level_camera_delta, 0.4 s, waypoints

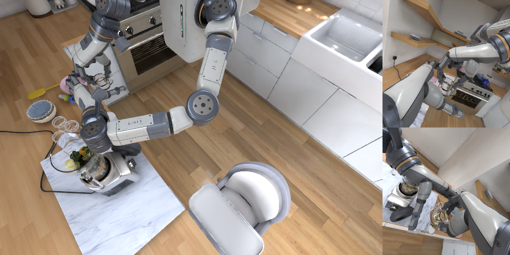R -281 434 437, -8 99 11, -88 -2 -47, 29, tips 16 23 124, 24 68 126, 6 66 124, -10 43 55, -22 42 51. L -267 448 425, 22 40 89, 92 23 -32, 96, tips 25 14 121, 21 -130 107, 4 -136 108, -16 -129 106, -31 -125 83. Camera 1825, 1 86 51, 100 -1 0

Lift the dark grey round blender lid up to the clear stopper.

R500500500500500500485t503524493i498487496m499492497r500500500l501499501 L499501500500500500500t491522486i500500501m500504500r504498498l500500500
